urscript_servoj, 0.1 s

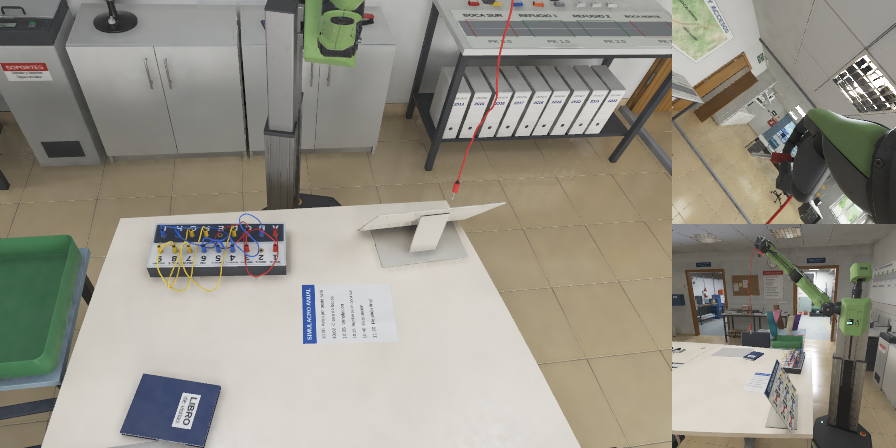R joints 4 133 31 82 115, 382 -541 973, 69 3 -72, 64 44 63, 2, tips 14 34 107, 19 56 108, 6 46 62, -10 43 56. Torso joints 830. Base. Camera 109 -1454 1358, 1 64 -77, 99 8 8
servoj([0.0774, 2.3263, 0.5418, 1.4376, 2.0070])
rq_move(249)
set_thumb([0.014, 0.034, 0.107])
set_index([0.019, 0.056, 0.108])
set_middle([0.006, 0.046, 0.062])
set_ring([-0.010, 0.043, 0.056])
set_torso([0.830])
set_base([0.000, 0.000, 0.0000])

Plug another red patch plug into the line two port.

servoj([0.0757, 2.3285, 0.5499, 1.4304, 2.0081])
rq_move(255)
set_thumb([0.016, 0.043, 0.102])
set_index([0.021, 0.045, 0.101])
set_middle([0.006, 0.046, 0.063])
set_base([0.000, 0.000, -0.0480])
